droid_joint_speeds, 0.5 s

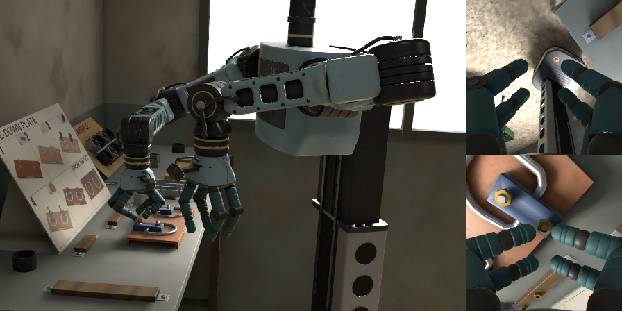R joints 58 32 -79 105 63 -91 54, 413 -79 37, 0 0 -100, 96 27 0, 13, tips 19 -15 109, 19 14 109, -19 14 109, -19 -14 109. L joints 3 105 -9 133 98 -76 158, 341 337 170, -1 1 -100, 47 -88 -1, 33, tips 19 25 131, 19 -25 131, -19 -25 131, -19 25 131. Torso joints 755. Base. Camera 591 1291 546, -28 -93 -24, -96 28 4

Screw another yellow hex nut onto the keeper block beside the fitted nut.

[0.24, -0.13, -0.25, -0.16, 0.17, 0.16, -2.19, 0.88, 0.000, 0.000, 0.000, 0.000, 0.000, 0.000, 0.000, 0.000, 0.000, 0.000, 0.000, 0.000, 0.00, 0.00, 0.00, 0.00, 0.00, 0.00, 0.00, 0.70, 0.000, 0.000, 0.000, 0.000, 0.000, 0.000, 0.000, 0.000, 0.000, 0.000, 0.000, 0.000, 0.001, 0.000, 0.000, 0.000]
